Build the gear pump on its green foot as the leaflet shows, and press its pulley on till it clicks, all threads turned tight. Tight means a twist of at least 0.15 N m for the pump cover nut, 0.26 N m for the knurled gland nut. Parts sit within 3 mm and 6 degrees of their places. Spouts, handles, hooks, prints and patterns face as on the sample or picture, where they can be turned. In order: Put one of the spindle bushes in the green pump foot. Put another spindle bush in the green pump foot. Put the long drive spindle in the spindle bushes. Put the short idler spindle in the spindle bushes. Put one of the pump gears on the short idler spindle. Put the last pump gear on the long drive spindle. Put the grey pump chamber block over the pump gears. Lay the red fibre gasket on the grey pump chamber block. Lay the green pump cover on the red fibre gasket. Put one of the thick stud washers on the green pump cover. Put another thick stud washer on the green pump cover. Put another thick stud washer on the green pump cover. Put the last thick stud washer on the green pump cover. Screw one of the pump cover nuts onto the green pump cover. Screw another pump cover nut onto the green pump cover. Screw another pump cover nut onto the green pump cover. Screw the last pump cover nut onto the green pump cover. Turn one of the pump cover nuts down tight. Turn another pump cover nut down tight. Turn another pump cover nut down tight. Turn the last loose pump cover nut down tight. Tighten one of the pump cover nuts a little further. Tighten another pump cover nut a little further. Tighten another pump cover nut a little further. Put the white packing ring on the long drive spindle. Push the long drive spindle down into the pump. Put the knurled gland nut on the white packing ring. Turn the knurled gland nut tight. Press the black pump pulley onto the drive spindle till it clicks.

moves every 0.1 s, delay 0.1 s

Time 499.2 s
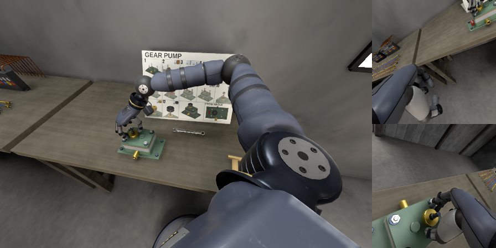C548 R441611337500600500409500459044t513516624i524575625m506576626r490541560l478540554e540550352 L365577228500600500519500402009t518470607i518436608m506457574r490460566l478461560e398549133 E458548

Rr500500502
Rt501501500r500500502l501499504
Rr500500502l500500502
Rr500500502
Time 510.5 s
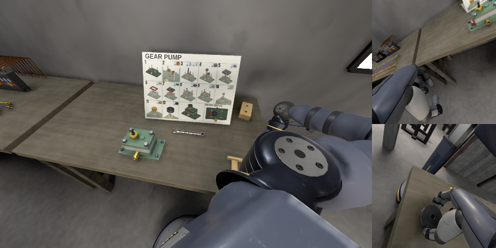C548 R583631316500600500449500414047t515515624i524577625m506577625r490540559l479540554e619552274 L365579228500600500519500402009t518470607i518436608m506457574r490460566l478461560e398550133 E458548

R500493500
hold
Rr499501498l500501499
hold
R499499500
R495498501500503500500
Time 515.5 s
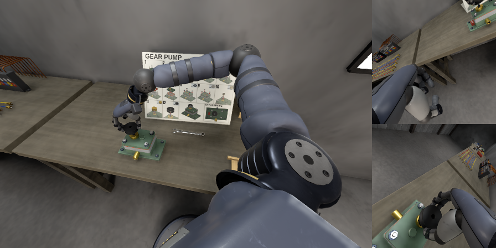C548 R441602336500600500400500493047t515515624i524577625m505577625r490542556l478541551e544543351 L365579228500600500519500402009t518470607i518436608m506457574r490460566l478461560e398550133 E458548

R500505499
R500507499
R500507500
R501506500
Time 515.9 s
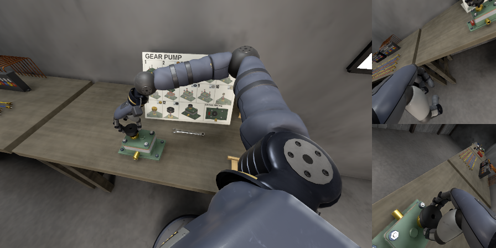C548 R441604336500600500400500493047t515515624i524577625m505577625r490542556l478541551e543544352 L365579228500600500519500402009t518470607i518436608m506457574r490460566l478461560e398550133 E458548

hold
hold
hold
R500502500t504540487i498479495m501481494r500501500l500501499
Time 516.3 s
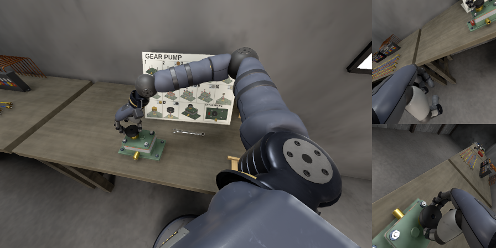C548 R442606336500600500400500493047t515515624i524577625m505577625r490542556l478541551e543544352 L365579228500600500519500402009t518470607i518436608m506457574r490460566l478461560e398550133 E458548

R500505500t504542486i497478495m501480494
R500506500t504543486
R501508499
R501511500
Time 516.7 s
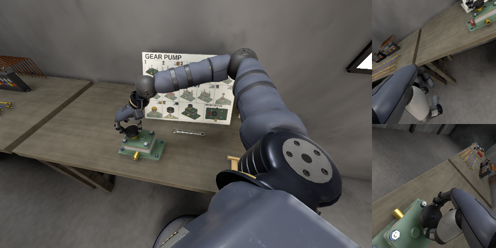C548 R441606336499600500400499493047t514516624i523577625m507578625r490543556l478542551e543545352 L365579228500600500519500402009t518470607i518436608m506457574r490460566l478461560e398550133 E458548

R501514500
R501516500
R501518500i498478495m499479493
R501519501
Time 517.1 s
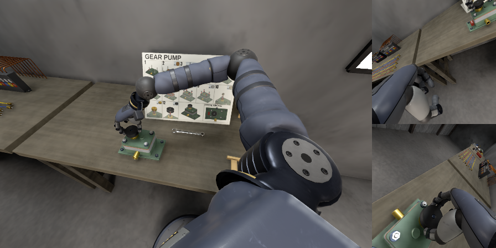C548 R440607337498600501400498493047t513515624i523577625m506577625r490543556l478542551e542546353 L365579228500600500519500402009t518470607i518436608m506457574r490460566l478461560e397550134 E458548

hold
hold
hold
R502510501
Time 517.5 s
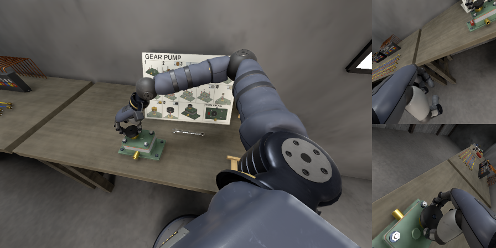C548 R440607337498600501400498493046t514515624i523576625m506576624r490543556l478542551e542546353 L365579228500600500519500402009t518470607i518436608m506457574r490460566l478461560e398550134 E458548

R503504501
R502500501
R502497500
R502495500
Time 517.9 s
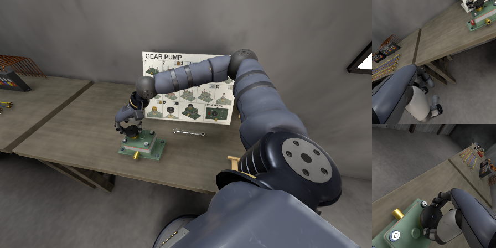C548 R441607336500600500400500493047t514515625i524576625m506577624r490543556l478542551e544545352 L365579228500600500519500402009t518470607i518436608m506457574r490460566l478461560e398550133 E458548

R501494500
R501494500
hold
R501497500
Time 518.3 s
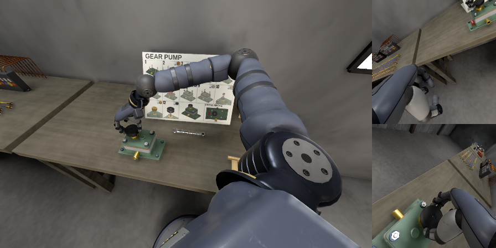C548 R441605336499600500400499493046t514515625i524576625m506577625r490543556l478542551e544545352 L365579228500600500519500402009t518470607i518436608m506457574r490460566l478461560e398550133 E458548

hold
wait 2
R501501500e499497500
R501504500e499498500
R501506500e498500500
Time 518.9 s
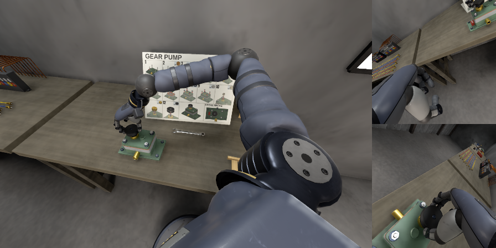C548 R441606336499600500400499493046t514515625i524576625m506577625r490543556l478542551e544545352 L365579228500600500519500402009t518470607i518436608m506457574r490460566l478461560e398550133 E458548

R501506500
R501506500
R502507500
R502507500
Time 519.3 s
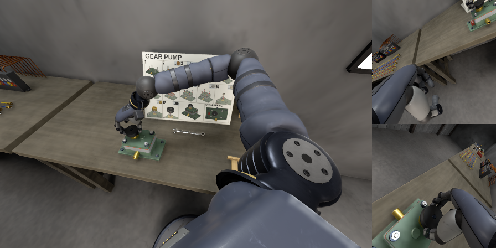C548 R441607336499600500400499493046t514515625i524576625m506577624r490543556l478542551e543545352 L365579228500600500519500402009t518470607i518436608m506457574r490460566l478461560e398550133 E458548

hold
R501503500
R501499500
R501499500
hold
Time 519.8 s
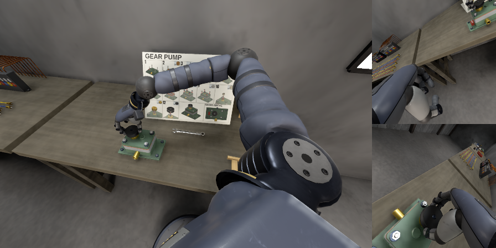C548 R441607336499600500400499493046t514515625i524576625m506577625r490543556l478542551e543545352 L365579228500600500519500402009t518470607i518436608m506457574r490460566l478461560e398550133 E458548

hold
R501500500t503534491i499484497m500484496
R501501500t501512498i500495499m500494499
Rt500499500i500501500m500501500
Rt500498500i499502500m500502500
Rt500497500i499503500m500503500
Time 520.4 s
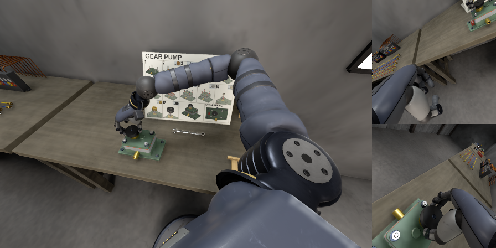C548 R441607336499600500400499493050t514513625i524578625m506579625r490543556l478542551e543545352 L365579228500600500519500402009t518470607i518436608m506457574r490460566l478461560e398550133 E458548

Rt500496500i500504500m500503500
R500499500t500489499i500512500m500512500r500499502l501498504
Rt500487499i500515500m500516500r500498506l500499503
R500498500t501491500i500509500m500510500r500499504l501498506
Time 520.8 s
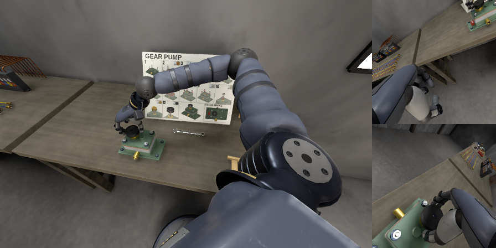C548 R441607336500600500400500493067t514505624i524588625m506588625r490542558l478541553e543545352 L365579228500600500519500402009t518470607i518436608m506457574r490460566l478461560e398550133 E458548

R500497500i500503500m500503500l500499503
R500492500r500500502
R502486501t500501500l500500502
R510479504r500500502
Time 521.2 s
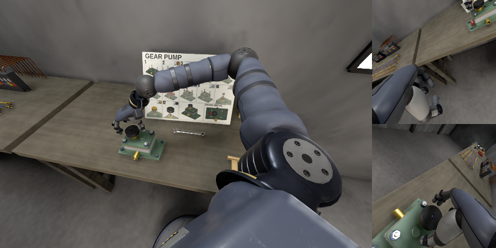C548 R441604336500600500400500493080t515499624i524594625m506594625r490541562l478539556e544544351 L365579228500600500519500402009t518470607i518436608m506457574r490460566l478461560e398550133 E458548

R519473507500499500500r500500502
R527467509r500500502l501500502
R531464510r500500502e532488492
R531466509e532489491
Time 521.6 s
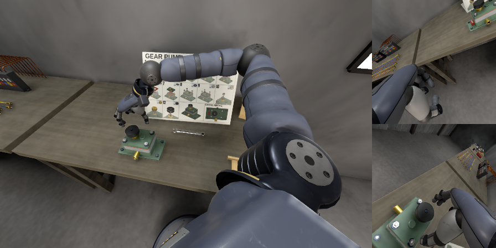C548 R450592339500600500400500492079t515500624i524594625m506594625r490541564l479539559e556540349 L365579228500600500519500402009t518470607i518436608m506457574r490460566l478461560e398550133 E458548

R528470508r500499501e528496492
R522477507r500499501
R516485506500501499500
R508493504
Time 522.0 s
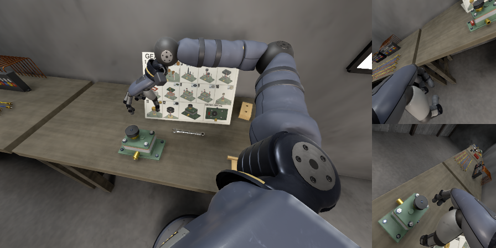C548 R461581343500600500400500492079t515500624i524594625m506594625r490540566l479539560e565539346 L365579228500600500519500402009t518470607i518436608m506457574r490460566l478461560e398550133 E458548

hold
R500500500
hold
hold
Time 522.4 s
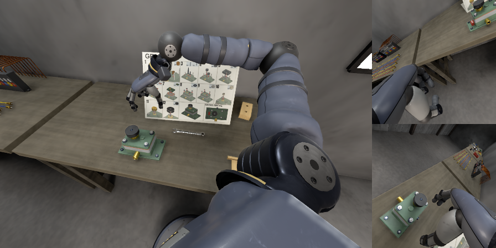C548 R463579343500600500400500493079t515500624i524594625m506594625r490540566l479539560e566539346 L365579228500600500519500402009t518470607i518436608m506457574r490460566l478461560e398550133 E458548

hold
hold
hold
hold
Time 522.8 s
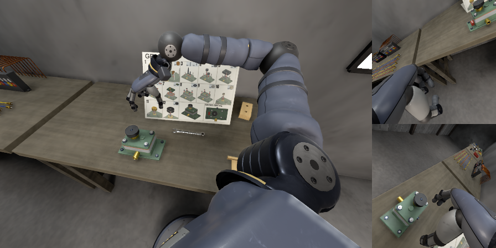C548 R463579343500600500400500493079t515500624i524594625m506594625r490540566l479539560e566539346 L365579228500600500519500402009t518470607i518436608m506457574r490460566l478461560e398550133 E458548

hold
hold
hold
hold
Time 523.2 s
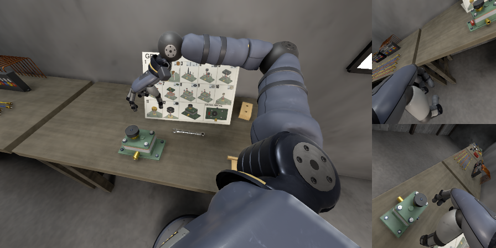C548 R463579343500600500400500493079t515500624i524594625m506594625r490540566l479539560e566539346 L365579228500600500519500402009t518470607i518436608m506457574r490460566l478461560e398550133 E458548

done
